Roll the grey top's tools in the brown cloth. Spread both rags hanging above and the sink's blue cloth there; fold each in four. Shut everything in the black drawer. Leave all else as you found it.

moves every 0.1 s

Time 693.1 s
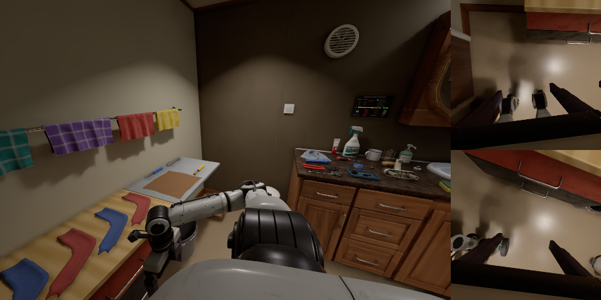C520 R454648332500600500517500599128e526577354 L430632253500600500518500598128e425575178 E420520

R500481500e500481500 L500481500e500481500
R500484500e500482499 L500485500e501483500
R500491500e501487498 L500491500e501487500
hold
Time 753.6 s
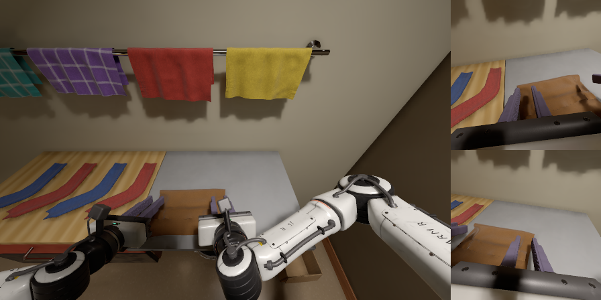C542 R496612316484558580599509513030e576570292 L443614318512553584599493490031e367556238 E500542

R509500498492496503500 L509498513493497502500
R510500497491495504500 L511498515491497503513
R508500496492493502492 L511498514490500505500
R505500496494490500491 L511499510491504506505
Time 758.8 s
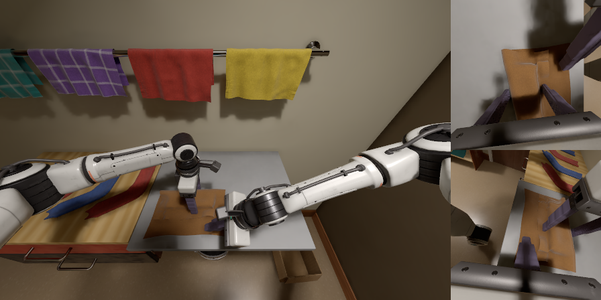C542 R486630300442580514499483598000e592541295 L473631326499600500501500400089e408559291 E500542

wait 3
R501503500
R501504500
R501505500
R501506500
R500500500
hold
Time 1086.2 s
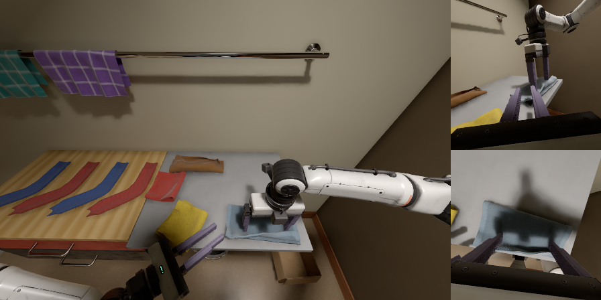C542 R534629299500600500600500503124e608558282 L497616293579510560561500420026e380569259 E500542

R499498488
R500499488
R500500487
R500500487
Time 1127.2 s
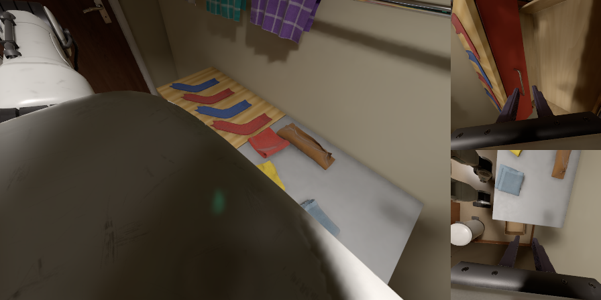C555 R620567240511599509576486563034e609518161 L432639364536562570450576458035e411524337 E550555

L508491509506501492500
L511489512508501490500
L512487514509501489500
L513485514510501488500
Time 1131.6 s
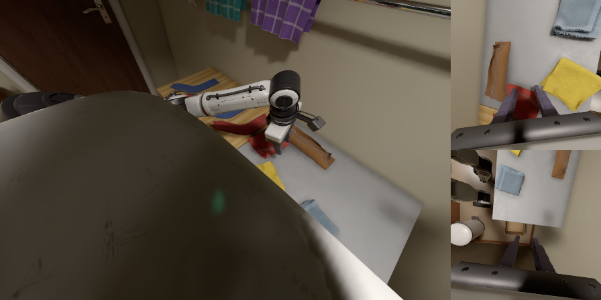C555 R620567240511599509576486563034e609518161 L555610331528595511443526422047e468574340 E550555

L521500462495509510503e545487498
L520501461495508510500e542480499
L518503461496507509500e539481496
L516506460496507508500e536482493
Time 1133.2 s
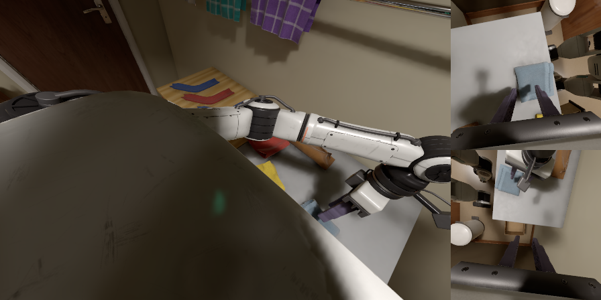C555 R620567240511599509576486563034e609518161 L577617276485598491417483447050e520559315 E550555

hold
hold
L501504499
L501509499500500500497
L502513498
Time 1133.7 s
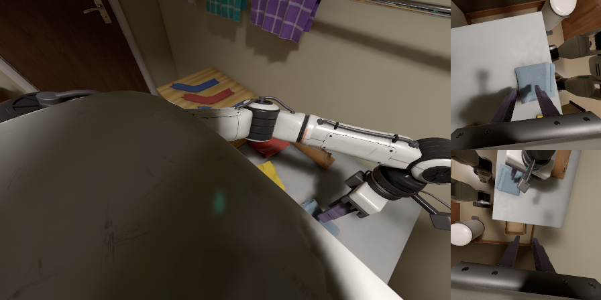C555 R620567240511599509576486563034e609518161 L578619276485598491417483447050e520559314 E550555

L503516497
L502518498
L501517499500499500500
L500514499
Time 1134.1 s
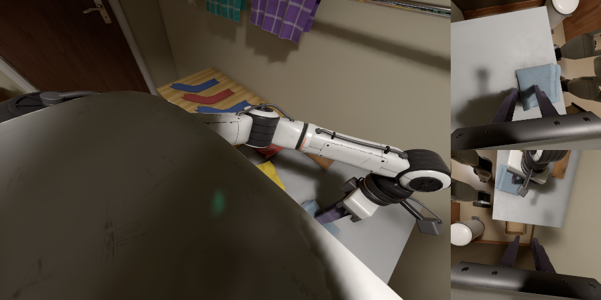C555 R620567240511599509576486563034e609518161 L578626275485598490417482447047e520562312 E550555

L500511500
hold
L500501500
hold
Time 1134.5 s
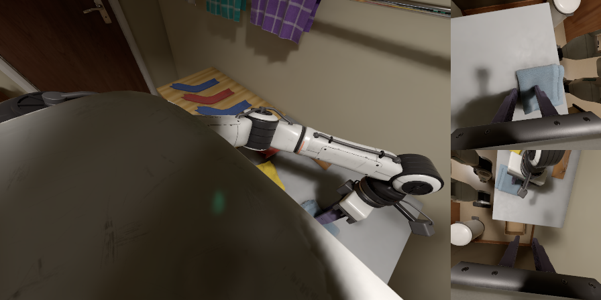C555 R620567240511599509576486563034e609518161 L578629275485598490417482447047e520563311 E550555

hold
L500501500
L500502500
L500504500
L499504500
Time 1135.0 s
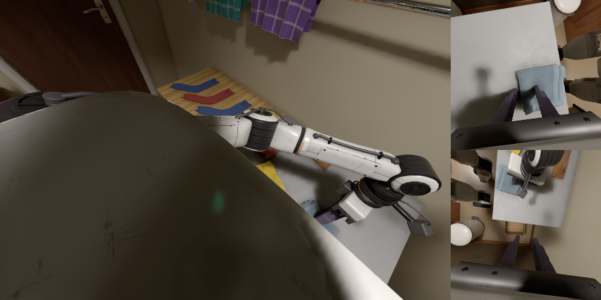C555 R620567240511599509576486563034e609518161 L578630275485598490417482447047e519564311 E550555

L499503499500500500492
hold
hold
hold
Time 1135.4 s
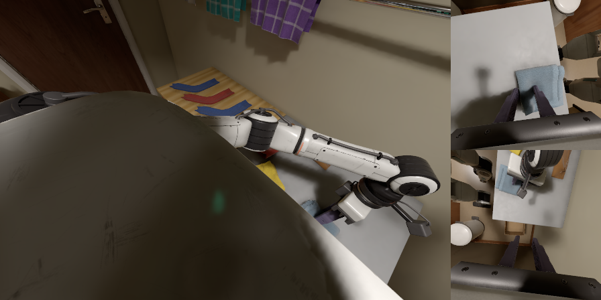C555 R620567240511599509576486563034e609518161 L578630275485598490417482447039e519564311 E550555

hold
L500503500501500500497
hold
L500503500500500499500
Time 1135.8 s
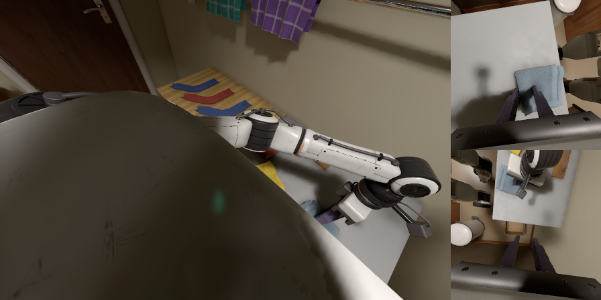C555 R620567240511599509576486563034e609518161 L578630275485598491417482447036e520564311 E550555

L499504500500500499492
L498504499
L498504499500500500492
L497504499
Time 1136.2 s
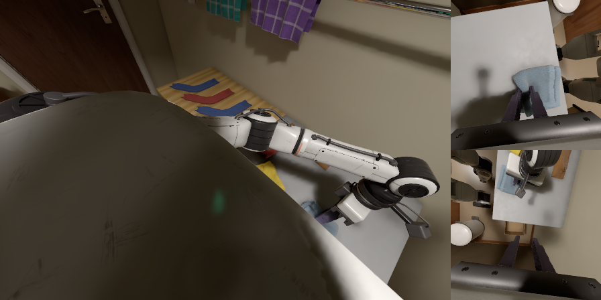C555 R620567240511599509576486563034e609518161 L578630274485598490417482447022e519564311 E550555

L497504499500500500490
L497504499501500500490
L497505499501499500493
L496504499
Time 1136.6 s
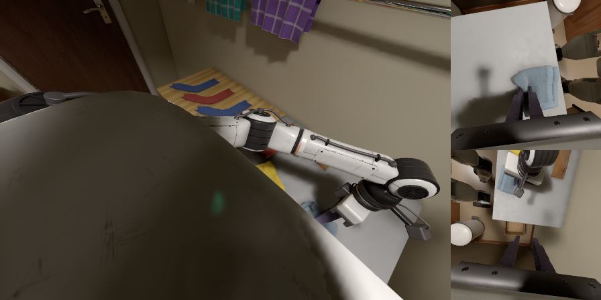C555 R620567240511599509576486563034e609518161 L577630274485599491417483447012e519565312 E550555

L496504498500500500494
L496505498500500500494
L496504498500500501494
L496504499
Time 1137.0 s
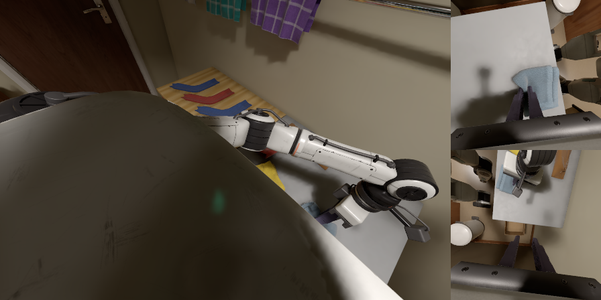C555 R620567240511599509576486563034e609518161 L576630273485599491417483447011e518565312 E550555

L497504499
hold
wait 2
L497500500500500500500
L497496499500500499500
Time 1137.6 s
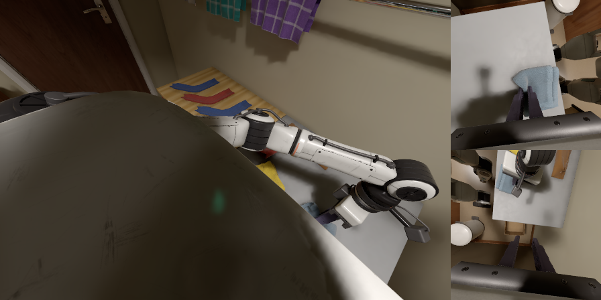C555 R620567240511599509576486563034e609518161 L575629273485599491417483447011e518565313 E550555

L497491499501500498500
L498486499501500498500
L498484499501500498500
L498484499502500498500
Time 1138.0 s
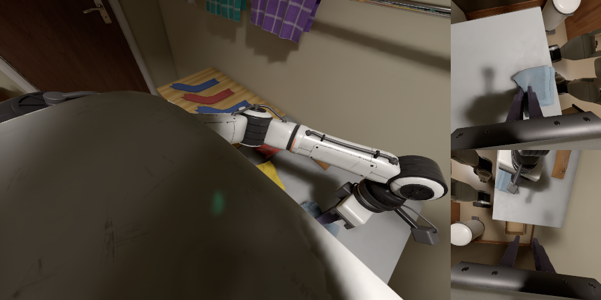C555 R620567240511599509576486563034e609518161 L574625273488599492417486447011e517564315 E550555

L498487499
L499490499501500499500
L500495500500500499500
hold
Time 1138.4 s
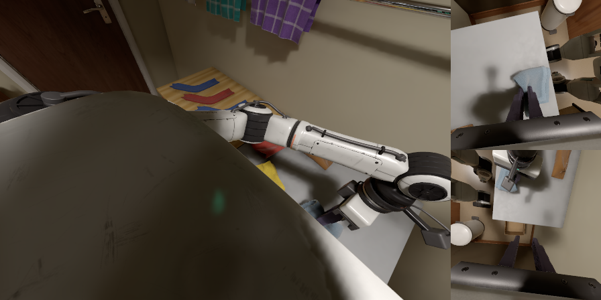C555 R620567240511599509576486563034e609518161 L574619272491599494416489446011e517563316 E550555

L500500500
hold
L500499500
L498495501501500499500e500495504
L496489502e499490508
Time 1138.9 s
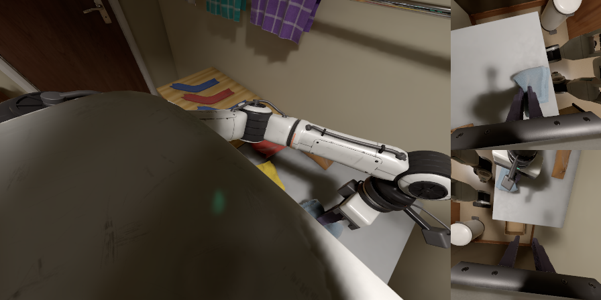C555 R620567240511599509576486563034e609518161 L573618272491599494416490446011e517562317 E550555

L495483503501499498500e499485512
L493479503501498498500e499480514
L491476504502498498500e498477515
L490475506502498498500e496475516
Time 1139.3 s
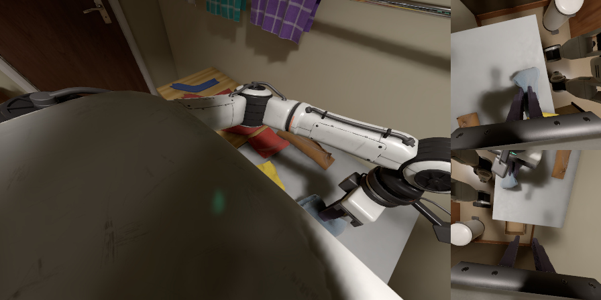C555 R620567240511599509576486563034e609518161 L570610274495600497417494444011e516554323 E550555

L488476510502496498500e492477518
L486478513501494498500e489482518
L486482513501494498500e488483517
L487484512502494499500e489481515
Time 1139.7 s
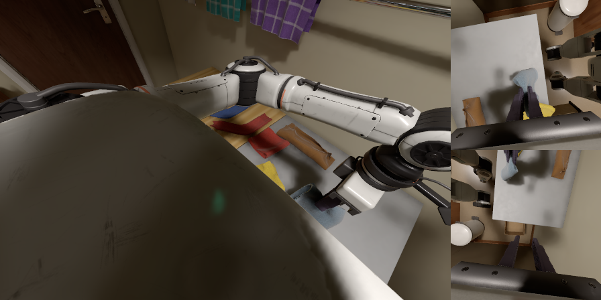C555 R620567240511599509576486563034e609518161 L565600279499600498421498438011e511545331 E550555

L490487510502495499500e491486511
L493491507501497499500e494491507
L496495504500498500500e496497504
hold
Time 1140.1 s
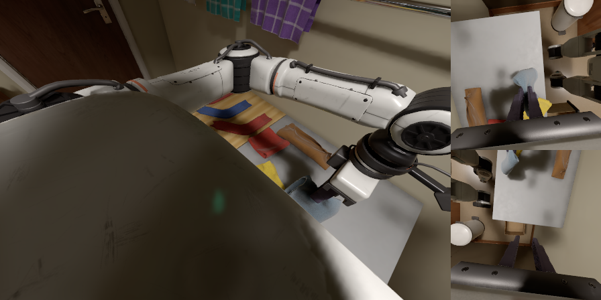C555 R620567240511599509577486563034e609518161 L561596282500600500425500434011e508541335 E550555

hold
L500501500
hold
hold
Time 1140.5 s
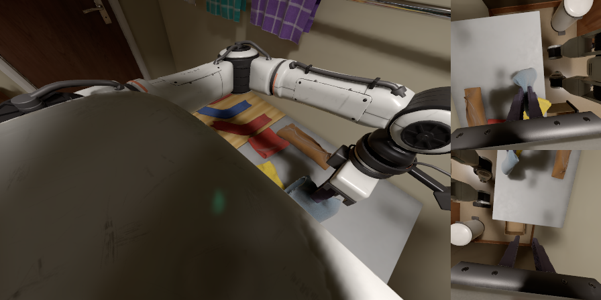C555 R620567240511599509576486563034e609518161 L561596282500600500425500434011e508541334 E550555

hold
hold
hold
hold
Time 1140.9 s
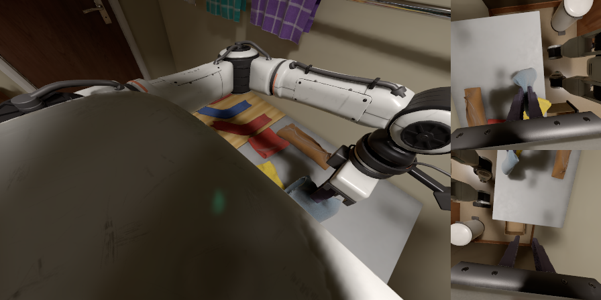C555 R620567240511599509576486563034e609518161 L561596282500600500425500434011e508541334 E550555

hold
hold
hold
hold
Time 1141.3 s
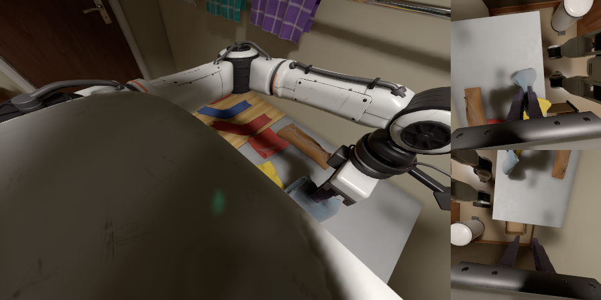C555 R620567240511599509576486563034e609518161 L561596282500600500425500434011e508541334 E550555

hold
hold
hold
hold
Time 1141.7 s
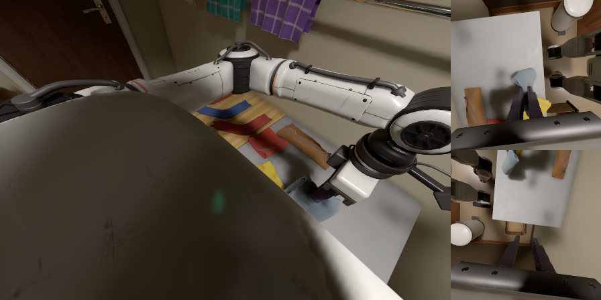C555 R620567240511599509576486563034e609518161 L561596282500600500425500434011e508541334 E550555

hold
hold
L495500506500498500500
L489500512500496500500
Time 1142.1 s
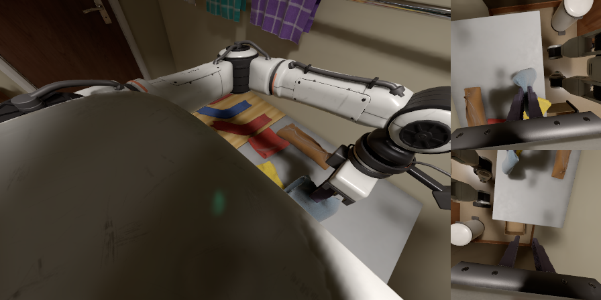C555 R620567240511599509576486563034e609518161 L560596283500600500425500433011e507541335 E550555

L484500517500494500500
L480500521500493500500
L476500525500492501500
L474500527500491501500
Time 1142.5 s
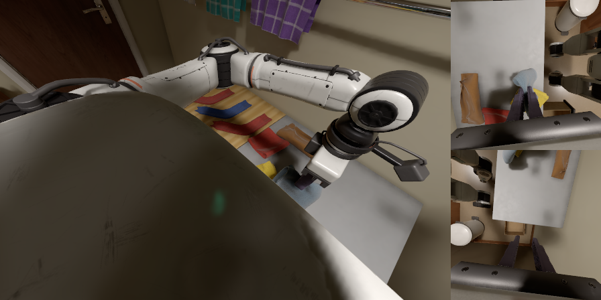C555 R620567240511599509576486563034e609518161 L552596292501600500432500426010e497542342 E550555

L473500528500491501500
L473500528501490501500
L474500528501490500500
L474500529500491500500
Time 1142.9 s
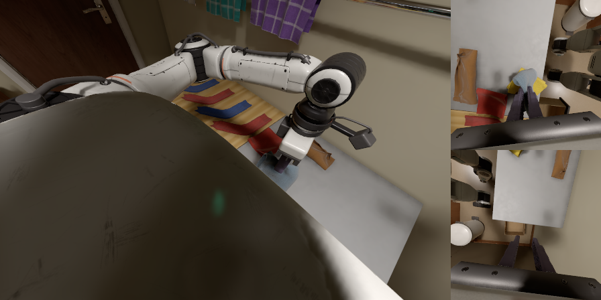C555 R620567240511599509576486563034e609518161 L540596305501600500443501418010e481542349 E550555

L473500529500491501500
L473500528500491501500e462493507
L473500528500491501500
L473500528500490501500
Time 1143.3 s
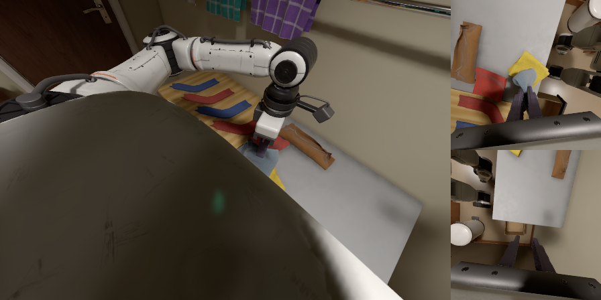C555 R620567240511599509576486563034e609518161 L528596317500600500455500411010e462540353 E550555

L472500526500489501500
L470500524500489502500
L468501522499489503500
L467501521499488503500
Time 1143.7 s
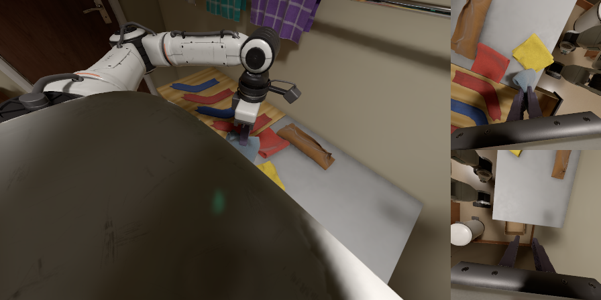C555 R620567240511599509576486563034e609518161 L516596327499600499468499405010e445538352 E550555

L467501521499487503500
L467501520499488503500
L466501520499488504500
L466501520499487504500
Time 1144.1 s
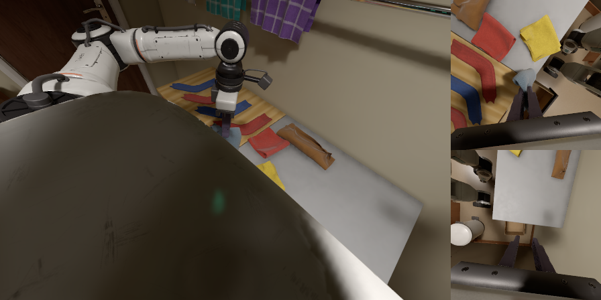C555 R620567240511599509576486563034e609518161 L500596337494600497487496401010e429536347 E550555

L467500520499487503500
L467500520499488503500
L466501520499488503500
L467502518499488503500
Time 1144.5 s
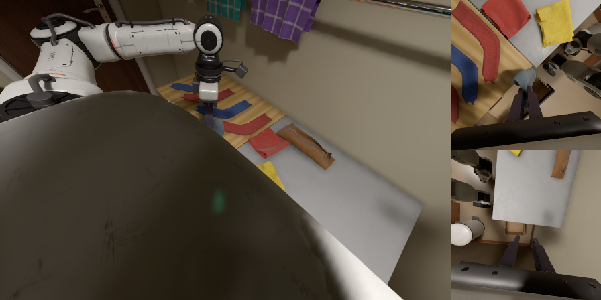C555 R620567240511599509576486563034e609518161 L485597346491599493506494400010e416532341 E550555

L467505515499487503500
L466508511500486504500
L466510507501485503500
L466512504501485503500
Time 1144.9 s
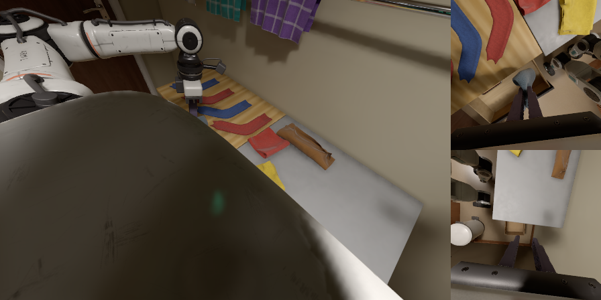C555 R620567240511599509576486563034e609518161 L470600351489599491527494404010e407529333 E550555

L466515501501485503500
L468517500501485503500e483493482
L475520499501487502500e486496485
L482525498502489501500
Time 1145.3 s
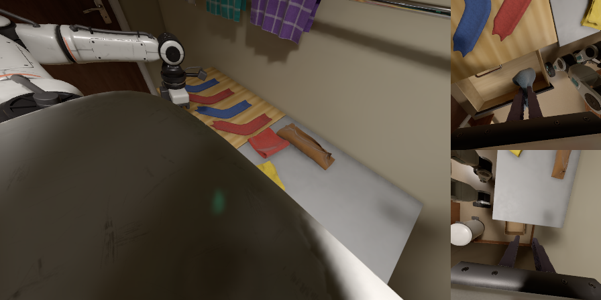C555 R620567240511599509576486563034e609518161 L457608352487599489546496412010e400526326 E550555

L490531496503491499500
L497534494503493498500
L500536494503494497500
L501538494503494497500
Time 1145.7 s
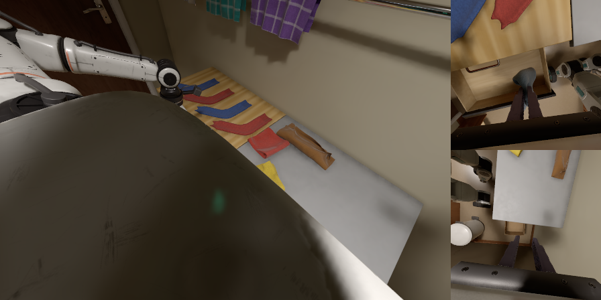C555 R620567240511599509576486563034e609518161 L454623349490599492556499417010e399524325 E550555

L501538495503494497500
L502537495503494497500
L503537495504495497500
L504537495504496497500
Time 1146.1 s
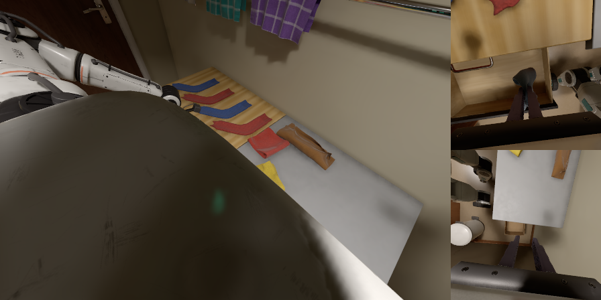C555 R620567240511599509576486563034e609518161 L455640347495600496562500422010e402527329 E550555

L505537496503497496500
L506537497503499496500
L506534498503500496500
L506530498503499497500
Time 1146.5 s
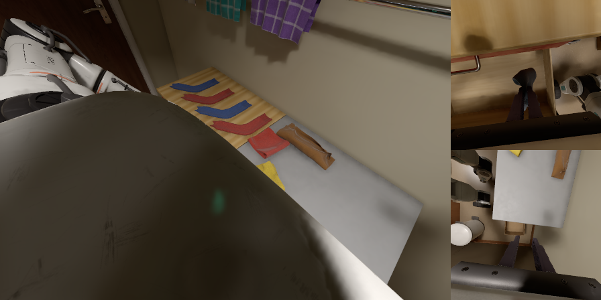C555 R620567240511599509576486563034e609518161 L457656346501600500563500423010e408532335 E550555

L505524499503499497500
L504518499
L501509499
hold
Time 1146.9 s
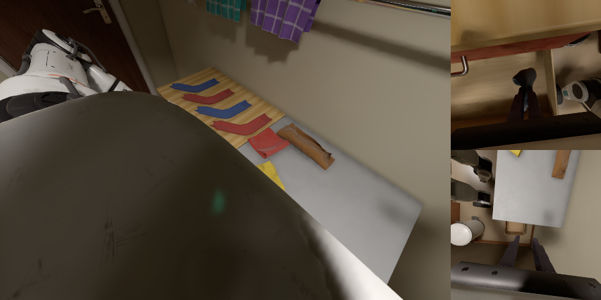C555 R620567240511599509576486563034e609518161 L459665345503600503564500423010e412537337 E550555

hold
hold
hold
L501500501
hold
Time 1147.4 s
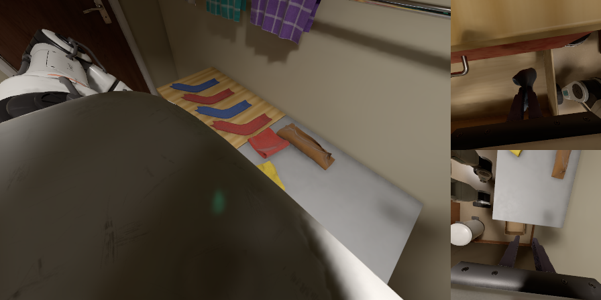C555 R620567240511599509576486563034e609518161 L459665345503600503564500423010e412537338 E550555

hold
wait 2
L502503498500499499500
L504506496
L506509493499500498500
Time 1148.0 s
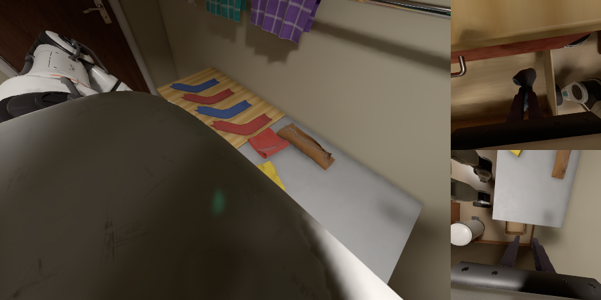C555 R620567240511599509576486563034e609518161 L460666344504600503564500423010e413538338 E550555

L508512492498500497500
L509514490498499497500
L510514489498499497500
L510515489498500497500
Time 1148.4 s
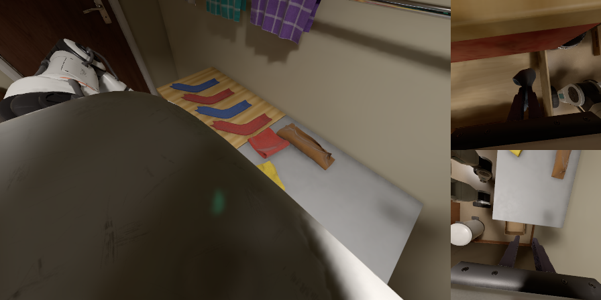C555 R620567240511599509576486563034e609518161 L464672340509600500564495423010e416542340 E550555

L510516490497500497500
L507518493496500496500e512511505
L504519496495500494500e512509505
L501518500495500494500
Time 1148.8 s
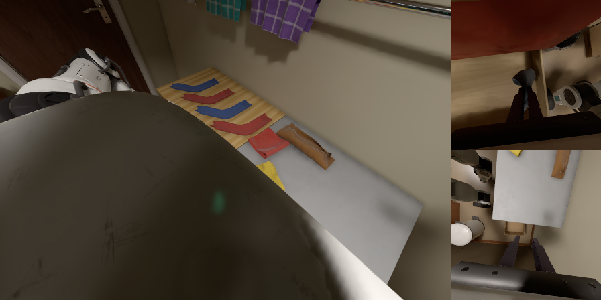C555 R620567240511599509576486563034e609518161 L467680337515599495563487423010e421547342 E550555

L498517503495501495500
L496515506496501496500
L495513508497500496500
L493513510497500497500
